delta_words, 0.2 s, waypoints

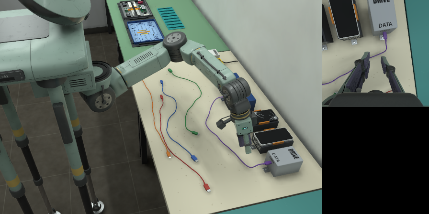R 309 874 790, 28 96 -8, 4 -10 -99, 30. Base. Camera 972, 0 66 75, 100 0 0

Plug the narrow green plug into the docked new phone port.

R left 32 down 1 away 30 tipaway 1 cw 6 tipright 5 B500500500
